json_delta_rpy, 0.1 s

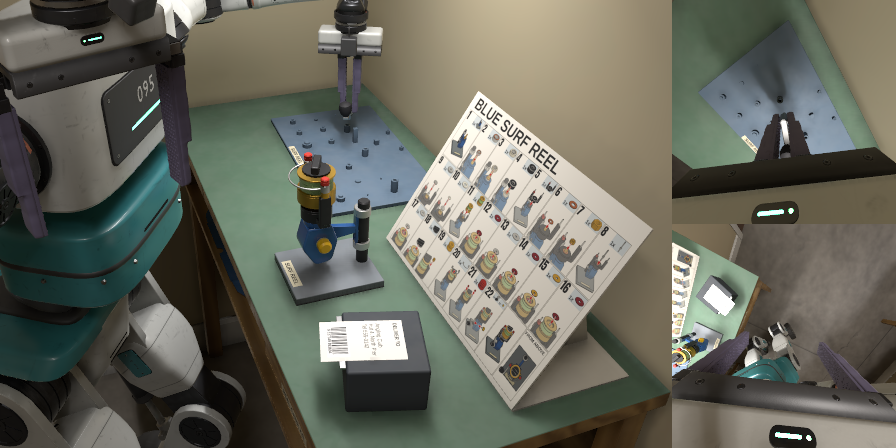R 243 -278 405, 0 0 -100, -63 -78 0, 128. L 295 627 84, 1 -5 -100, 100 9 1, 14. Base. Camera 552 -786 757, -16 81 -56, 98 20 1

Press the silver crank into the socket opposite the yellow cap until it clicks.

{"left": {"position": {"x": 5.1, "y": -21.1, "z": 2.2}, "rotation": {"roll": 0.2, "pitch": -0.2, "yaw": -4.1}, "grip": 0.00}}
